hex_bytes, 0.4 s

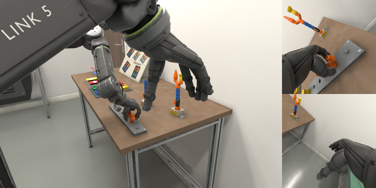R 49 127 292, 0 100 0, 89 0 45, 81, tips 13 -10 103, 18 89 104, 3 89 105, -11 90 102, -24 88 86. L -62 401 724, -12 97 22, -89 0 -46, 31, tips 13 -18 104, 20 -62 105, 6 -62 105, -8 -34 56, -18 -33 50. Base. Camera 439, -2 37 93, 100 4 0

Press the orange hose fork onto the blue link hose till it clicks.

800800800800800800000800800800800800800800800800800800800800800800804805809800800800ACE7FE7CA80D80085680980083680C8038017F0800800800800800800
